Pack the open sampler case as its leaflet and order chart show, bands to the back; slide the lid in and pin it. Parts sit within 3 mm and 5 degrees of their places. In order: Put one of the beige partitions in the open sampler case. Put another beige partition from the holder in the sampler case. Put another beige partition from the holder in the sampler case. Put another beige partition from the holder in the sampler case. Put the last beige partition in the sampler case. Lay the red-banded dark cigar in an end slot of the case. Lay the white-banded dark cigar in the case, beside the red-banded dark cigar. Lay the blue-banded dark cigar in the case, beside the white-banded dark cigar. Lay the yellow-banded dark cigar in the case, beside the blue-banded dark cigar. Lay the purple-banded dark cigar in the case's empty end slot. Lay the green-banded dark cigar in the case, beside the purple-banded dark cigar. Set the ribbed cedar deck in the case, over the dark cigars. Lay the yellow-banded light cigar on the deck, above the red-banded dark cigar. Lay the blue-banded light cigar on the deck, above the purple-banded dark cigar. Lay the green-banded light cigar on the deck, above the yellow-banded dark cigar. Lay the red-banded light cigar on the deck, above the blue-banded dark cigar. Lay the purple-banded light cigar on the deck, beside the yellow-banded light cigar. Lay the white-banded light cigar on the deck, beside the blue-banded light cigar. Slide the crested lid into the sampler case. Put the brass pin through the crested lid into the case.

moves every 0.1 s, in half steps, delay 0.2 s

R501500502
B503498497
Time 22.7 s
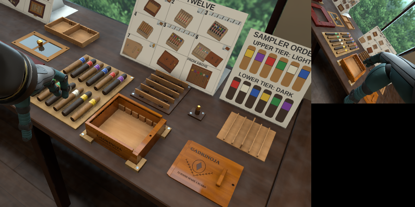C545 R463579325500600500525500597081t513490603i518589604m503590605e385551311

B511491490
B521482480
R507502506 B530474470
B537467462
B542462457
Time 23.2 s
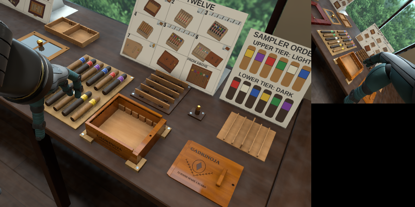C545 R470579326500600501529499596081t513490603i518589604m503590605e390551314

B545459455
B546459454
B544461456
B539465460
B533471467
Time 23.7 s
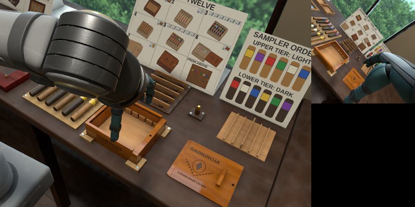C545 R501579326500600500544500590081t513490603i518589604m503590605e418551327

B525479476
B514488486
hold
hold
hold
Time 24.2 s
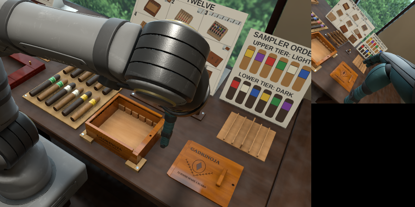C545 R519580324500600500552500585081t513490603i518589604m503590605e439551333

hold
hold
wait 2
R501506502e500508500
R501522502e500522500
R501540502e500538500
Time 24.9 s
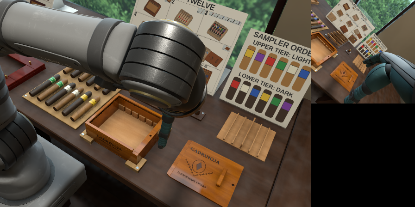C545 R518579323500600500552500585081t513490603i518589604m503590605e439551333

R502556501e498548501
R502564501e498552501
R502560501e498554501
R499558502e498554499
R499552502e500554500
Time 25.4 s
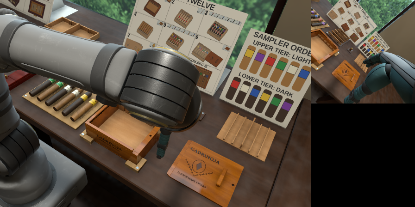C545 R518588323500600501552500585081t513490603i518589604m503590605e438558333

R501540502e502554499
R502524501e502538499
R502510501
hold
hold
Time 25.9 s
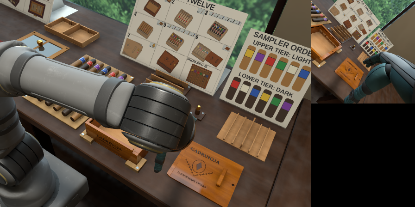C545 R518598323500600500552500585081t513490603i518589604m503590605e439568333

hold
hold
Ri501500500
Rm501500500
Ri502500500m502500500
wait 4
R502502507i500499500
R504510535t500506501i500491501m500494500
R507520569t500511501i500486501m500488500
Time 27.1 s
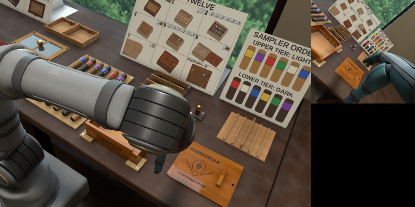C545 R518598323500600500552500585081t513490603i520589604m505590605e439569333

R510530601t500512501i500486501m500488500
R511540618t500512500i500488500m500488500
R512544629t500511500i500489500m500488500
R511548631t500512500i500490500m500488500
R511548633t500512500i500488500m500488500
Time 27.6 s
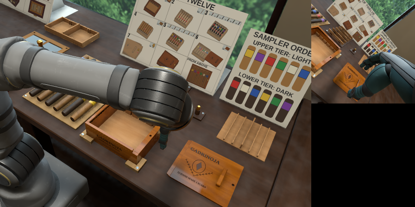C545 R519603340500600500552500585056t513504605i520571606m505575605e435569336

R511550633t500511500i500487500m500488500
R511550631t500510500i500493500m500488500
R511550631t500510500i500494500m500495500
R513550631t500504500m500494500
R513550631t500504500
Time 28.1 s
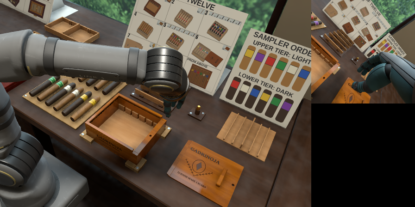C545 R521613366499600500552500585023t513520605i520555606m505556606e432568338

R513550631t500503499i500497499m500497499
R513550631t501511497i499494498m500495498
R511550633t500502499i500499499m500499499
R513552633t500506498i500498499m500497499
R513552631t501509497i500496499m500495498e575520520
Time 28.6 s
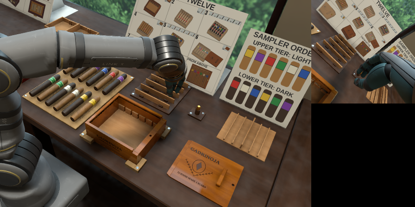C545 R524624393499600500552501585007t513530603i519549605m505550604e440569340

R513552631i499495499
R513552631i499497499
R513552631t499491504i501506502m500506503
R513554631t499490504m500506503
R513554627t499491503
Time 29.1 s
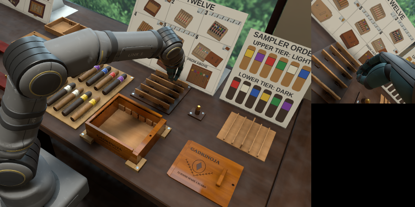C545 R526635420499600500552501585000t514537601i519546604m505546603e455573345

R512552616
R509546597501502498500
R507532562
hold
hold
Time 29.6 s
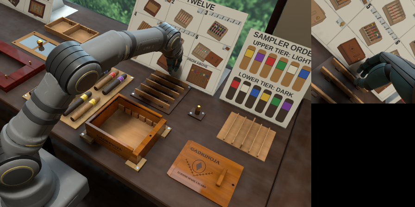C545 R528645444499600500552501585012t513527605i520552606m505551605e467584360

R504502501
hold
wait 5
R502498499
hold
hold
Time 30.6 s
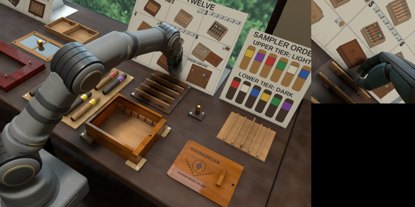C545 R528646446500600500553500585012t513527605i520552606m505551605e468586363

hold
R499520498
R499540498500502500500
R499548498
R499542498t500504500i500496500m500497500
R498526499t500506500i500494500m500495500
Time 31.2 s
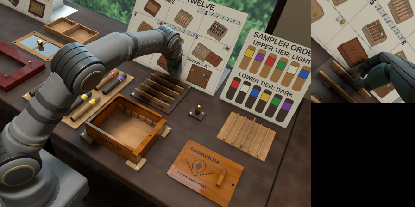C545 R528649446500600500553500585012t513527605i520552606m505551605e468586363

R500512500500498500500t500506500i500493500m500495500
Rt500505500i500493500m500495500
Rt500503500m500494500
Rt500504499i499497499m500498499
Rt501509497i498496498m500498498
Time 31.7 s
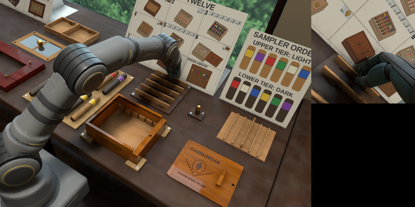C545 R528654446500600500553500585002t513532605i521546606m505546606e469587363

Rt501513495i498495497m499497497
hold
R501486498t501512495i498492497m499494497
R499462498501502498500
R495432490501512498500
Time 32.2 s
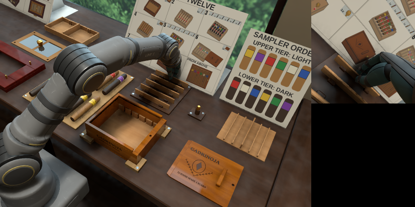C545 R528654446500600500553500585000t513534605i521545606m505546605e469587363

R487410480501524496500
R477408458501536496500
R468428432500542494500
R458454408500546494500
R453476392502546494500
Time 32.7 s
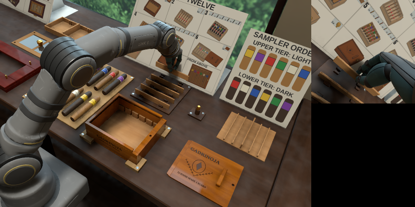C545 R527642443502600500562499579000t512533604i520544606m505546605e462581361

R447488382502548494500
R446496378502548494500
R445498375502548494500
R447500376502546494500
R447500376502546494500
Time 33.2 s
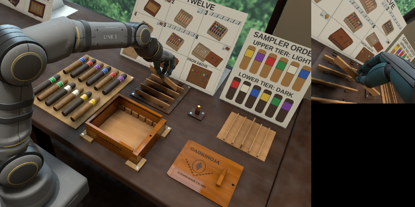C545 R517635421507600500584494554000t512533604i520544606m505546605e443570348

R447500376502546494500
R447500376504548495500e403512432
R445500375504548495500e400520437
R449502383504546495500
R456500395502540494500
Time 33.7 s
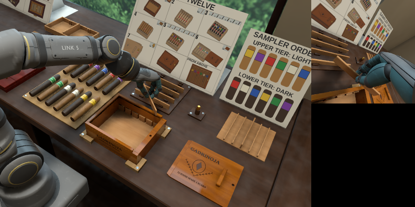C545 R506635396511599501596489524000t512533604i520544606m505546605e424569332

R469502422501530496500
R482502455
hold
hold
hold
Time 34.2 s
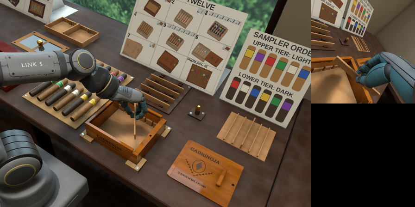C545 R498635376515599500599485499000t512533604i520544606m505546605e408574323

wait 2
R502500501500502500500
R501508502501506498500
R505522506500516492500
R507538506501526490500
R512548503501534490500
